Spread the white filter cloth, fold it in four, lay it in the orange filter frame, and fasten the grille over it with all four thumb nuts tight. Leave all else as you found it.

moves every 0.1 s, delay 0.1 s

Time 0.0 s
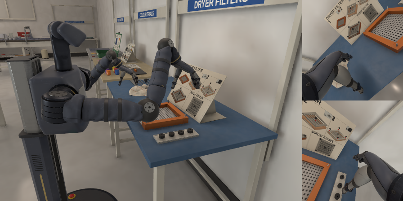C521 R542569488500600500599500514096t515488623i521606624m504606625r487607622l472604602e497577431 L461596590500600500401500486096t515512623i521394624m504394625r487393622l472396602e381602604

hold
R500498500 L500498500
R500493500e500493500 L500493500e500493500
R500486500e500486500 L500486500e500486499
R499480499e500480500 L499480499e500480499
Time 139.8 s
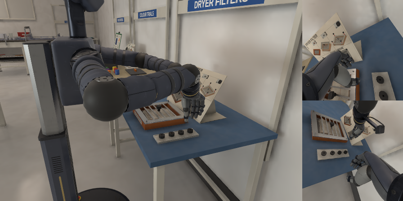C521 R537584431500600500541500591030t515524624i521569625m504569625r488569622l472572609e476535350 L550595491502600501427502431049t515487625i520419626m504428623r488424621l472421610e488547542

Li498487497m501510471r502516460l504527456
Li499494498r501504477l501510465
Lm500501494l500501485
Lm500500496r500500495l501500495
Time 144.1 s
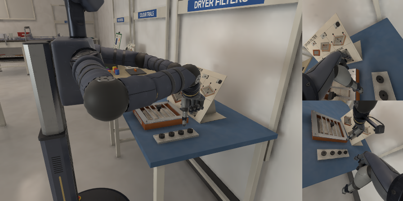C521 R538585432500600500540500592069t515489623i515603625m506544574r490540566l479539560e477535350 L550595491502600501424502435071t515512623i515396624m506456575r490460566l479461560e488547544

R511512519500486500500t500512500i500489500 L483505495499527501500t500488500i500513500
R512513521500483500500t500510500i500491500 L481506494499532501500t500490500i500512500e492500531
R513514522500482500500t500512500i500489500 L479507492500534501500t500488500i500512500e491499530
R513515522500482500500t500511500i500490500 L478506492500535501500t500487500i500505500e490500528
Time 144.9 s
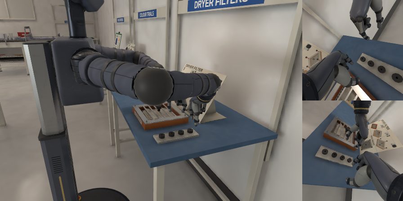C521 R548596448499600500495500600029t515516625i515577626m506544574r490540566l479539560e503533367 L534600485500600500401500516030t515485625i515423625m506456575r490460566l479461560e481548567

R511515523501483499500t500502500i500499500m500500501r500501500 L480507491499533500500t500495500i500501500
R508515522500486500500m500500501 L484509489500528501500t499503501i498490502m500500502r500500501l500500501
R505515522500489500500m500500501 L490510486500522501500
R501515523500492500500l500499501e514504523 L497511482499515500500t500502500e505502490
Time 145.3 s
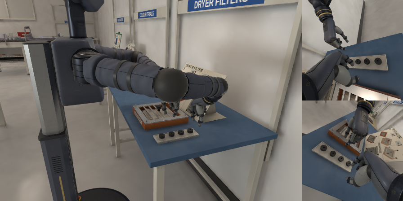C521 R553603459500600500467500594024t515520625i515574626m506543575r490541566l479540559e514536381 L524604481500600501424500566022t515480624i516429625m506456574r490460566l478460560e478548572

R496515523500496500500 L501513479499508500500i500499500
R494513523 L505513479500503500500
R493512521500500499500 L506513479
R494510516 L506510483
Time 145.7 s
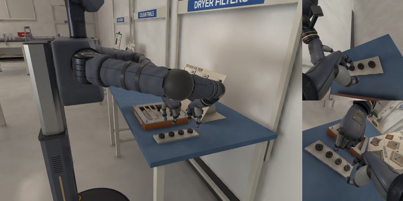C521 R552610470499600500460500592026t515519625i515575626m506543575r490541566l478539560e519539390 L524610472500600500435500576026t515482624i515425626m506456574r490460566l478460560e481551566

R495507512 L504507488
R497503506 L502504494
R499501502
hold
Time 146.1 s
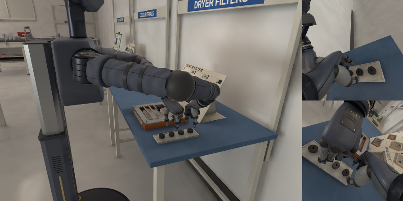C521 R551613475500600500460500592026t515519625i515575626m506543575r490541566l478539560e521541393 L526613467500600500435500576026t515482624i515425626m506456574r490460566l478460560e483553560

hold
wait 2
R500506500 L500506500
R500513500 L499513500
R500518500e501505504 L499518501
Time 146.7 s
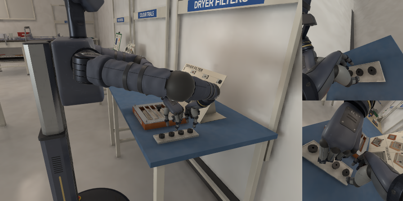C521 R551614475500600500460500592026t515519625i515575626m506543575r490541566l478539560e521541393 L526614467500600500435500576026t515482624i515425626m506456574r490460566l478460560e483554560

R500519501 L500519501
R500517501 L500517500
R500512500 L499513500
R500506500 L499506500
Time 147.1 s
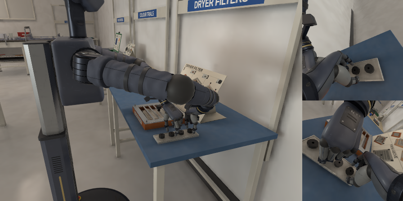C521 R551622475500600500460500592026t515519625i515575626m506543575r490541566l478539560e521545395 L526622467500600500435500576026t515482624i515425626m506456574r490460566l478460560e482559559

hold
hold
hold
hold
L501501500
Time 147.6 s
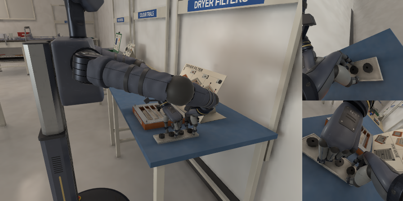C521 R551623475500600500460500592026t515519625i515575626m506543575r490541566l478539560e521545396 L526624467500600500435500576026t515482624i515425626m506456574r490460566l478460560e482560559

Rt501499499
hold
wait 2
Rt500503501i500494500 Lt500495500i500505500
Rt500511501 Lt500489500i500506500
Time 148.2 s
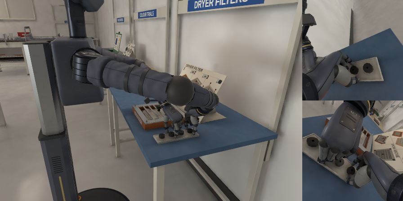C521 R551624475500600500460500592026t515518624i515575626m506543575r490541566l478539560e521545396 L526624467500600500435500576026t515482624i515425626m506456574r490460566l478460560e482560559

Ri500493500
Rt500505500i500493500 Lt500496500i500506500
R500500500t500501499i500497499 Li500502500
Rt501513496i502485496m500500498r500500499l501501498 Lt501485495i502517495m500500498r500500498l501500499
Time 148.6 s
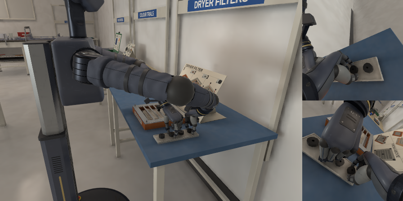C521 R551624475500600500460500592014t515527625i515568626m506543575r490541566l478539560e521545396 L526624467500600500435500576014t515473625i515430626m506457574r490460566l478460560e482560559

Rt503527491i504476491m500500497r500500497 Lt503469488i505530488m500500497r500500497l501500497
Rt504536485i506467485m500500497l501500497 Lt504462483i506536483m500500497
Rt504536485m500500497r500500497l501500497 Lm500500497r500500497
Rt504534486i505467485m500500497r500500497 Lt509463482i499538480m500500497r500500497l500500498
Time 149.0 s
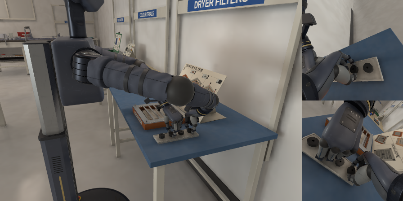C521 R551624475500600500460500592011t515528624i515565625m506544572r490541564l479539557e521545395 L526624467500600500435500576009t510469623i521434625m506456571r490460563l479460557e482560559

Rt504531487i506469486m500500497l500500498 Lt513463482i503538480m500500497l500500498
Rt503527490i505473489m500500497r499500497l500500498 Lt513466485i504534484m500500497r500500497l501499498
Rt503523493i504477492m500500497l500500498 Lt512470488i503530487m500500497r500500497l501499498
R500498500t502518495i503481494m500500497r500500497l500501498 L500498500t509476491i502524491m500500497l500499498
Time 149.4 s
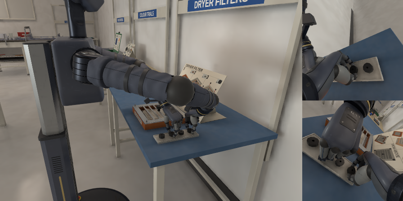C521 R551624475500600500460500592011t515528624i515565625m506544568r490540560l479539555e521545395 L526624467500600500435500576010t514471624i516434625m506456568r490460560l479460555e482560559

R500492500t502516496i502483495m500500497r500501497l500501498 L500491500t505479493i502520493m500500497r500499497l500500498
R500483500i501484495m500500497l500501498 L500483500t502481494i502518495m500500497l500500498e503488502
R499474500t502515496i501485496 L499474501t500483494i503516495m500499498l500499498e504482504
R499468500i502486496m500501498r500501499l500501499 L498469503t499482494i503517495r499499499e503480506
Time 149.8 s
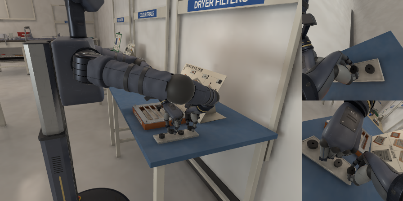C521 R551619475500600500460500592012t515527624i515566625m506544564r490541557l479541552e521544395 L526619467500600500435500576011t519471624i515433625m506456564r490459557l479459552e482557559

R500469500 L496470510m500499499
R500475500r500501499l500501499 L494474518t500478492i504523492r499498499
R500484499 L490483530t501475491i504526490
R501491499t502517495i502484495r499501499 L487491539t501473490i504528489
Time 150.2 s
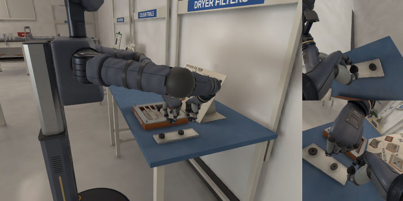C521 R551606475500600500460500592013t515528624i516566625m506545563r490542556l478542551e520538392 L524606473501600500435500576012t518471624i516433625m506455563r490458556l478458551e482549565

R501496500500498500500 L487497545500496501500t501472489i504529488
R500499501500494501500 L489499548500491501500i505528489e475497537
R499500503500489501500t502518495i502483495 L494500549500483500500t501473490e474497534
R499500506500485500500e507500517 L500500549500474500500t508469487i496532485
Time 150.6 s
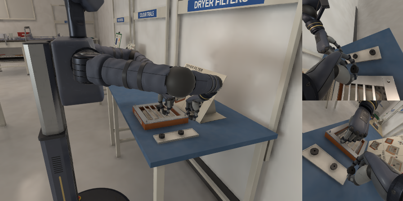C521 R551605475500600500456500590013t515528624i515566625m506545563r489543556l478542551e521537393 L519605490500600500430500572010t513470623i525435625m506455563r490457556l478458551e472548582

R500499509500480500500e508500523 L505500549500467501500t512467485i497534483
R500499511500477500500e510501530 L508500550500462501500t514466485
R499500513500475500500t502516495 L509500549501459500500t512467486i503532486
R499500514500475500500 L509500547501458500500t507470488i504527489
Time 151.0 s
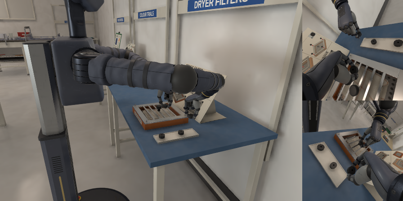C521 R551605479500600500429500570012t515528624i515566625m507545563r489543556l478542551e524538402 L522605515500600499403500523012t518471624i516435625m506455563r490457556l478458551e462549593

R499500516500475500500 L509500544501458500500t501474491i503523492
R498500519499475500500 L508500542501458501500t498478493i502520494e502503498
R498500521499475500500 L508500541501458501500t497480493i502519494e505502496
R498500522500475499500t501517495 L508500539501458500500t498483495i503517495e508504492
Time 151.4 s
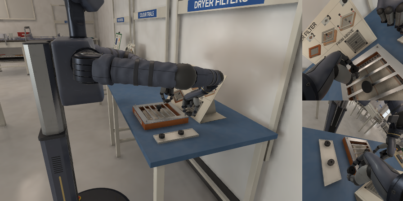C521 R550605487499600500407499538013t515528624i515566625m507545563r489543556l478542551e528540419 L526605535500600499408500460011t520471624i515433625m506455563r490457556l478458551e459551595

R498500522500475499500 L507500535501458500500t498485496i502516496e510507489
R498499522500475500500 L506500531500458501500t499486496i502515496e512506487
R499500522500475500500 L505501527500458501500e515500486
R499500522499475499500 L505501524501458501500t500487496i502514496e519489485
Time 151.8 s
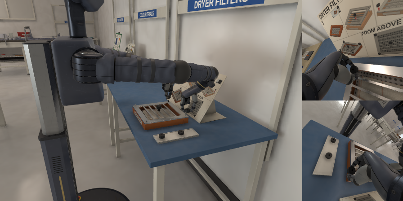C521 R550604497499600501400499499012t515528624i515566625m507545563r489543556l478542551e527541440 L529605550500600499451499413012t518471624i515433626m506455563r490457556l478458551e463554591

R499500521499477499500 L505500521501460501500t500486496e520480485
R499499519500479500500 L504498519501464500500t500485496i503515496e517478487
R498499515500483500500 L503498515501472500500t500483495i503517495e512482490
R498499511500488499500 L502499510500480500500i503518494e508484493
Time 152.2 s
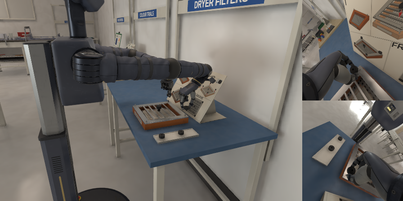C521 R549604505499600500406499466012t515528624i515566625m507545563r489543556l478542551e520542461 L531605560500600500506500400012t517471624i515433626m506455563r490457556l478458551e470547585

R499500505500493499500 L501500505500489500500t500482494e506489495
Lt501481494i503519494e502497498
Lt501479493i503520493
Lt502478493i503522493
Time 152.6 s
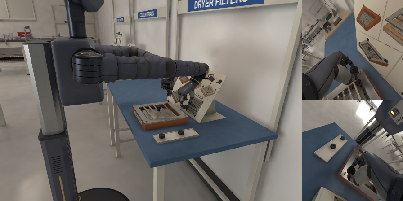C521 R549604507500600500409500458012t515528624i515566625m507545563r489543556l478542551e516543468 L531604562500600500520500402012t516471624i515434625m506455563r490457556l478458551e472542583

Lt502477492i503522492
hold
Lt502478493
hold
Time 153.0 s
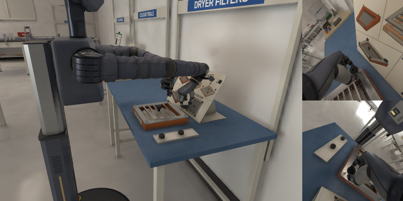C521 R549604507500600500409500458012t515528624i515566625m507545563r489543556l478542551e516543468 L531605562500600500520500402012t516471624i515434625m506455563r490457556l478458551e472542583

hold
R500501500500502500500 L499501500t501479493i503520493
R500503500500506500500 L499503500e500497500
R500505501500509500500 L500505500e501497499
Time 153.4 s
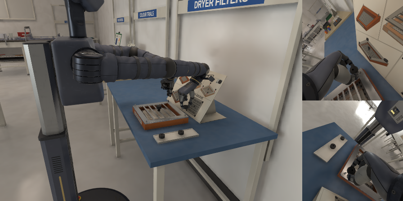C521 R549605507500600500408500460012t515528624i515566625m507545563r489543556l478542551e516543468 L531605562500600500520500402012t516472624i515434625m506455563r490457556l478458551e472543583

R501506500500510500500 L500505500e501497499
R500506500500510500500 L500505500e501499499
R500505500500510500500 L500505500e500499500
R500505500500509500500 L499506499e501500499
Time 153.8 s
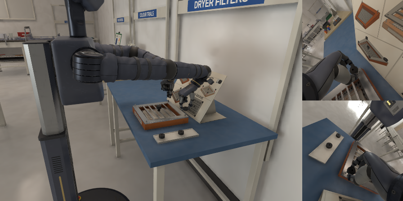C521 R549607508500600500403500475012t515528624i515566625m507545563r489543556l478542551e517544467 L531607562500600500520500402012t516472624i515434625m506455563r490457556l478458551e473541583

R501505500500508500500 L499505499
R500505500500506500500 L500505500
R500506500501504500500 L500506500
R500506500501502500500 L499506500
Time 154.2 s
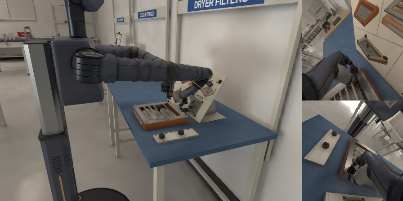C521 R549610508500600500401500485012t515528624i515566625m507545563r489543556l478542551e518546465 L531610562500600500520500402012t516472624i515434625m506455563r490457556l478458551e473542582

R500505500 L499505500
R500505500 L500505500
R499505500 L500505500
R500505500 L500505500
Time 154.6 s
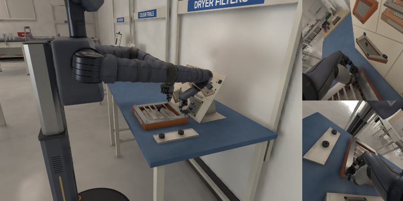C521 R549612508500600500401500487012t515528624i515566625m507545563r489543556l478542551e518547465 L531612562500600500520500402012t516472624i515434625m506455563r490457556l478458551e473543582

R500506500 L500507500
R500506500 L499509500t502477492i504522492
R501504501 L499510500t502475491i504524491
Lt502474491i504525491
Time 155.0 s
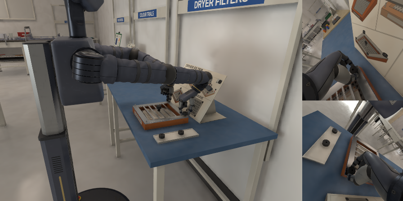C521 R549615508500600500401500486012t515528624i515566625m507545563r489543556l478542551e517549466 L531615562500600500520500402012t515471624i515434625m506455563r490457556l478458551e473545582

R500500500
hold
Lt503475491
R501501500500508500500 L500500499500508500500t503476492i504524492
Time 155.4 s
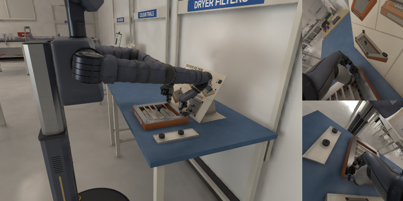C521 R549615508500600500401500486012t515528624i515566625m507545563r489543556l478542551e516549467 L531615562500600500520500402012t515471624i515434625m506455563r490457556l478458551e473545581

R501501500500521500500 L500500500500520500500t503477492i504523492
R500501500500534500500e523495450 L501500500500533500500e488489519
R500501500500544500500 L501501500500543500500t502478493i504522493
R501501500500549500500 L500501500500548500500t502479493i504521493e475487527
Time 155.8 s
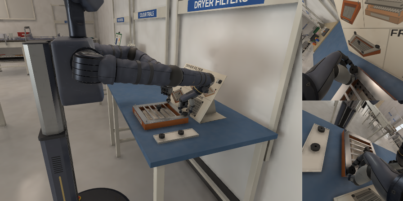C521 R549615508500600499403500524012t515528624i515566625m507545563r489543556l478542551e522548454 L531615562500600500482500402012t515471624i515434625m506455563r490457556l478458551e470542586

R501501500501550500500 L500500500500550500500
R500500500501551500500e507492440 L500501500499550500500t503480493i503520493e468488527
R500500500501551500500 L500501500499550500500t503479493i502521493
R501501500501546500500e500482461 L500500500500546500500t503477493i502522493e472491521
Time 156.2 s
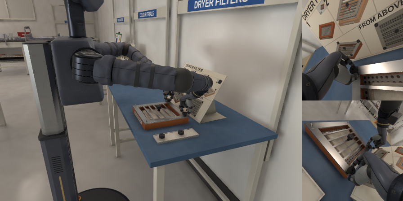C521 R549615508500600499447501585012t514528624i515566625m507545563r489543556l478542551e527546427 L530615562500600500419500441012t514471624i516434625m506455563r490457556l478458551e458537598

R501500500501540500500 L500500500500539500500t504475492i504524492
R500501500501536500500 L500501500499535500500t503476492i504523492
R500501501501528500500e500484496 L500501500499528500500t503478493i504522493e490490505
R500500501500518500500t501516496e500472507 L500501500499518500500t502480493i503520493e497494501
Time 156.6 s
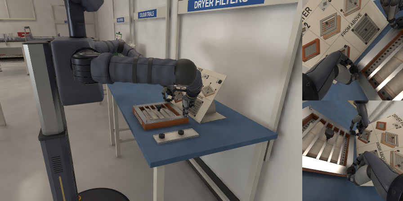C521 R549615508500600500503500600012t514528624i515566625m507545563r489543556l478542551e527536415 L530615562500600501400500496012t515471624i515433625m506455563r490457556l478458551e448533605

R501500500500513500500 L501501500499513500500t502481494i503520494e499489500
R501501501500512500500e499471517 L500500500499512500500t502481494i502519494
R500501500500512500500 L500501500500511500500t503479493i503520493
R501500500500512500500t503516496i502486496 L500501500500511500500t502480494i503520494
